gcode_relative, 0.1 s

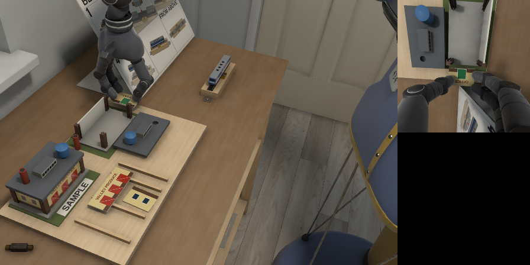R 759 -135 64, -1 0 -100, 95 -31 -1, 36, tips 0 -32 177, 15 27 178, -15 27 178. Camera 562 670 667, 0 -74 -67, -100 -6 6

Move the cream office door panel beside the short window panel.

G91 G1 X-0.1 Y0.1 Z4.4 A0.0 B0.0 C0.0 S21.5
